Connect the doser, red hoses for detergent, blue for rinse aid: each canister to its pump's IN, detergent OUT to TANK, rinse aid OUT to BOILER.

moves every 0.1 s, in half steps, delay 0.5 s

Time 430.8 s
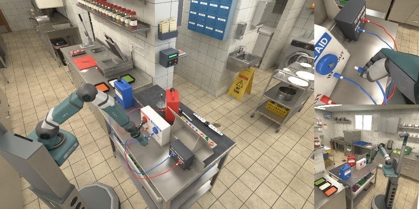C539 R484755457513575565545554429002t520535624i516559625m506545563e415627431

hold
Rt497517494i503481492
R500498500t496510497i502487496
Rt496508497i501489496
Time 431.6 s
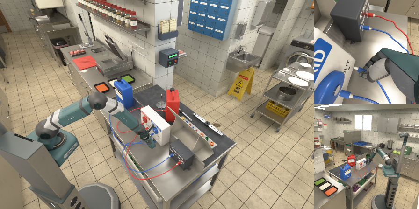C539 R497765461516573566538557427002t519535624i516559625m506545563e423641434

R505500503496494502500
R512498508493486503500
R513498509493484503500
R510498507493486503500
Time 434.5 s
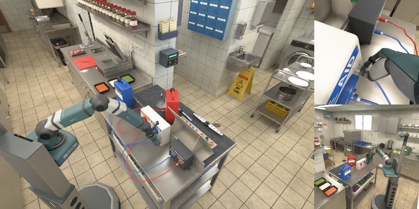C539 R504764465507577564546555430000t517541623i522551624m506545563e424646435

R497504501m500499505
R498500499t500498500i500502500
R499498497t500491501i499508501m500500502
R499496497t500487502i499512502m500499503
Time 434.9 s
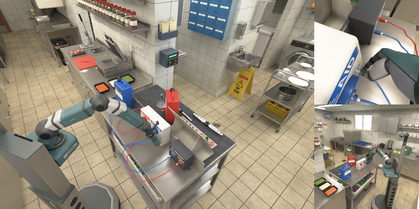C539 R504764465507577564546554430000t515541623i518552624m506545564e424646435

R498496496501502498500t500487502i499511502
R493500495504506491500t500493501m500500502
R489504495509510484500
R485506494512514479500
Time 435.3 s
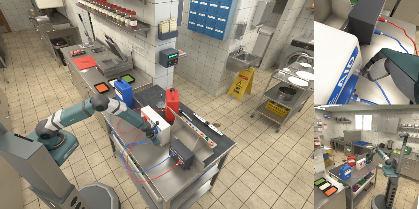C539 R504764465507577564546554430000t516540623i517554624m506543570e424646435

R482506495513516477500
R482506495515514479500
R481508496516514477500
R481508496516514477500
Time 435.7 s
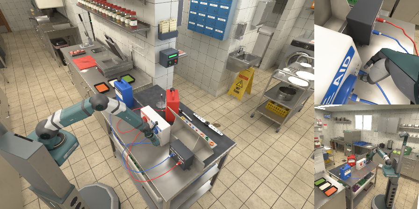C539 R503764464512575565546554429012t515528625i516566626m507543573e424644435

R481510496517512478500
R483510496516512480500
R485510497515510481500
R491506499511506488500
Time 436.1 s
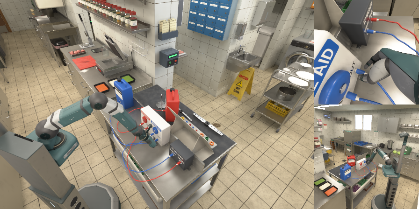C539 R500765463530565570547554430012t516527625i516566626m507543574e423642435

hold
hold
hold
R502502501t500507500i500494500
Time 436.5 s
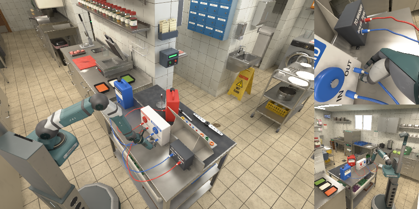C539 R497766463545551573549554432012t516527625i516566626m507543574e424644435

R502504501
Ri500494500
R500502500t500506500i501493500
Rt500505500i501494500
Rt500505500i501493500
Rt500506499i501493499
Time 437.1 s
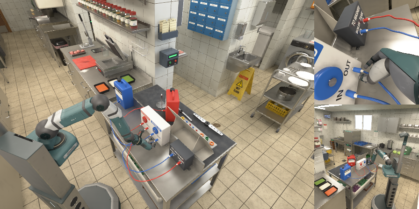C539 R497766463549547574550554433011t516528625i516566626m507543574e424646436

Rt500508497i501491497
Rt501519493i503481492m500500498
Rt503528488i505472487m500500497
R500498500t503529488i506470486m500500497
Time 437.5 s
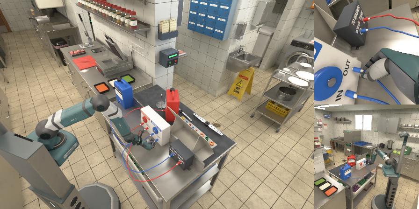C539 R497767463549547574550554433000t516536625i516557626m507543574e425646436

R504494498m500500497
R505492496498500499500m500500497
R507492497m500500497
Rm500500497
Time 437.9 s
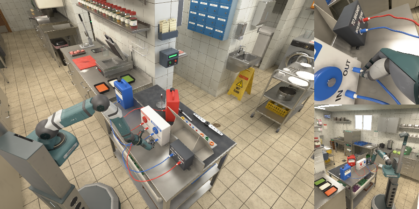C539 R497767463549547574550554433000t515537625i516556626m507543574e425646436

Rm500500497
Rm500500497
Rm500500497
hold
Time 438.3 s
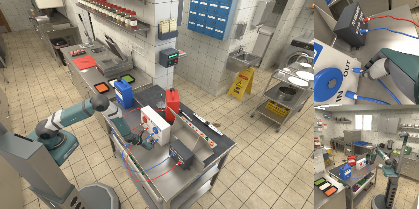C539 R497766462548547574550554432000t515538625i516555626m507543570e424646435

Rm500501498
hold
R507498507m500501499
R512496511m500501499
R515496513503500499500
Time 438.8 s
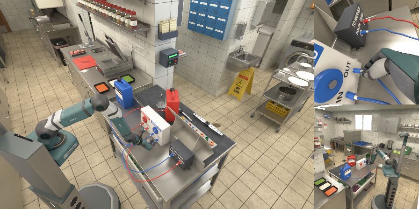C539 R497766462548547573550554432000t515539625i516555627m507543565e424646435

R519496515
R519496518
R522496517
R522496517501500498500
R524494519
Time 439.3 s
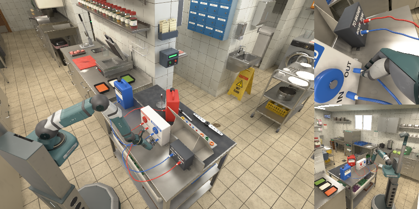C539 R498766462548547574550554432000t515539625i516556627m507545563e424646435

R524496519501500498500
hold
hold
R512498511
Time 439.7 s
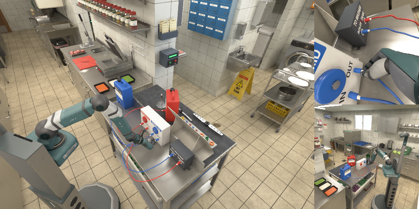C539 R499766463548547574549555433000t515539625i516556627m507545563e424646436

R504498505501498496500
R498500499499498494500
R492500494
R492500494
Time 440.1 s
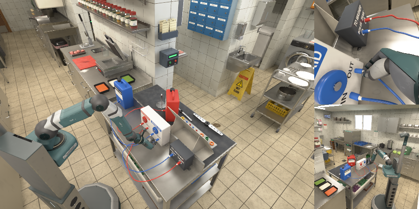C539 R499765464548548574548556433000t511540624i516556627m507545563e424646436

R492500497500500500500
R495498497
hold
R495500497
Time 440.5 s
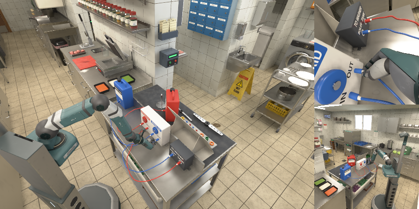C539 R499765463548547574550554433000t512540624i516556627m507545563e424646436

hold
R498498499
hold
R498498499
hold
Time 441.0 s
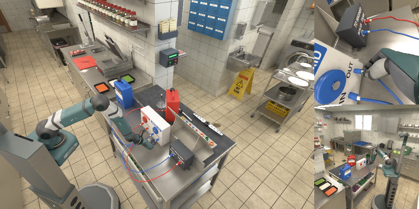C539 R499765463549547574550554432000t512540624i516556627m507545563e424645435

R500500500
hold
hold
hold
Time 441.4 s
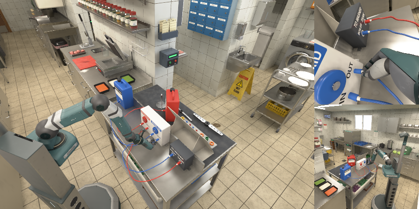C539 R499765463549547574550554432000t512540624i516555627m507545563e424646435

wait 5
Rt506523490i505474488m500500501
Rt504504497i502493496m500499504
Rt503480501i499518500m500497506
Rt503470500i499528499m500499509
Rt503469500i499530499
Rt501482499i500517499m500501505
Rt500494499i500505499m500500503
hold
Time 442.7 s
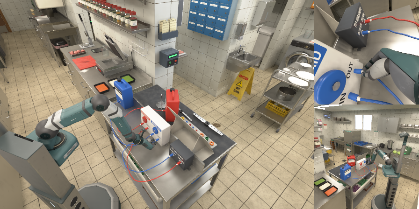C539 R499765463549547574550554432000t512539624i516556626m507545564e424646435

Rt500501500
hold
R499492494
R494476481500502500500
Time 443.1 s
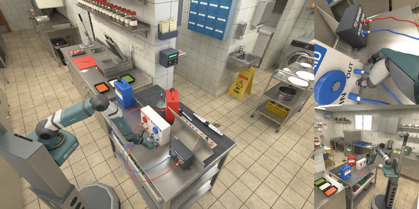C539 R499765463549547574550554432040t516509624i516584625m507544573e424646435

R487458469500504500500
R480442462500506500500
R472432459497504501500
R463430458494500501500
R456436458491498499500
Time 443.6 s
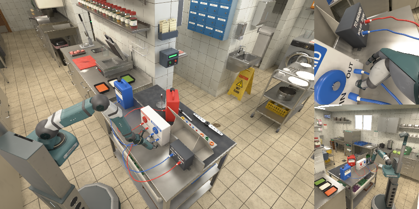C539 R499765462549547574550554432039t515509624i515584625m507543574e424645435

R451442459488496499500
R449446460486494500500
R451452462486494500500
R456458465488494499500
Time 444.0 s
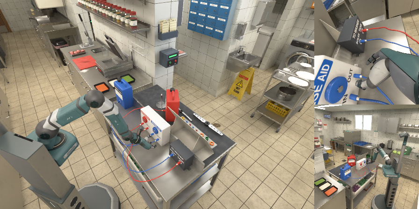C539 R495754455551548571548554430039t516510624i515584625m507543574e419634431

R465466473490496500500
R475476483493496500500
R487488491
hold
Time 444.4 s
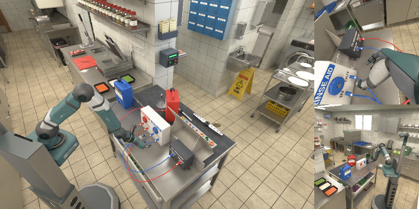C539 R485741446550553569550548428039t516510624i515584625m507543574e410620425

hold
hold
hold
hold
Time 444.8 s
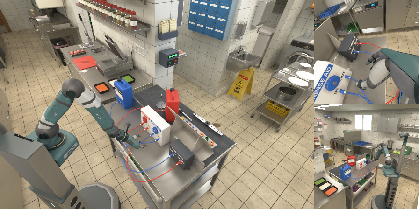C539 R477734440547558567552542426039t516510624i515584625m507543574e402612422

Rt499496501i500506500m499501504
Rt500481499i501521495m498510521
Rt499467492i504534489m497542539
Rt500462485i505534487m498573533
Rt499471484i505527486m499572515
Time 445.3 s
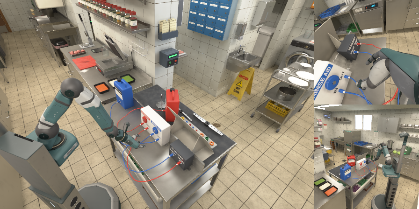C539 R477734440547558566553542426039t516510624i515584625m507543574e401612422

Rt499484488
Rt500493493m501524492
hold
R501498503i500501499
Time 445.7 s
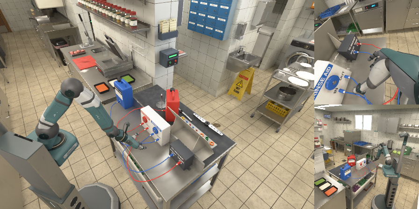C539 R477734440547558566553542426084t515487622i517609619m503563606e401612422

R504486512496494499500
R507472525491486499500
R510458538485478497500
R512450550482472498500
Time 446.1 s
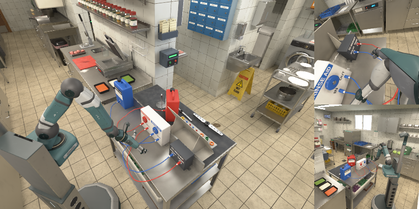C539 R477734440547558566553542426096t514464607i521629608m504627610e401612422

R513444555481468496500
R514442558481468496500
R514444561481468496500
R516446562479468495500
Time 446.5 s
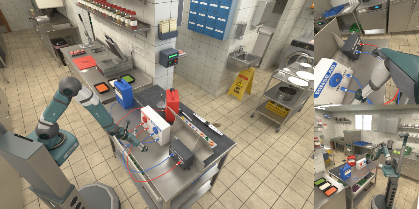C539 R478730443543560567558539428096t515464606i521630607m504630608e399610422

R516450565480468494500
R517454567480468494500
R518460568480468494500
R519464571480468494500
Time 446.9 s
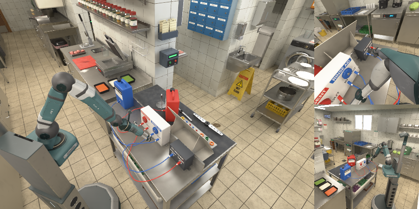C539 R480719454530569566573527438096t515464606i521630607m504630608e392606425

R521468575483468493500
R521472575483468493500
R523476576481468492500
R522478578482468490500
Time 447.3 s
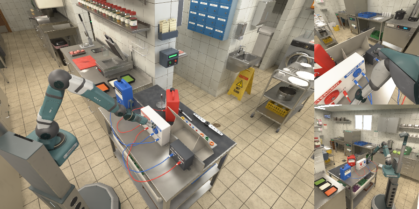C539 R483709467518577561587516454096t515464606i521630607m504630608e388604427

R523478579482468490500
R522480581482468490500
R522480578484470491500
R521482572484472491500
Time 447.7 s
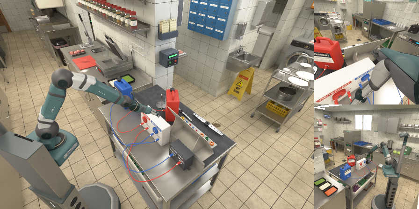C539 R488703481508585552596507474096t515464606i521630607m504630608e389605431

R517482563487476491500
R514486553490480493500
R506492533493488495500
R503496514
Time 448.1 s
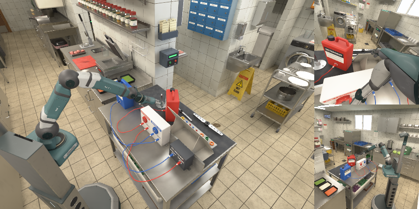C539 R492699497503591542600498497096t515464606i521630607m504630608e393609437

hold
hold
hold
B506500500
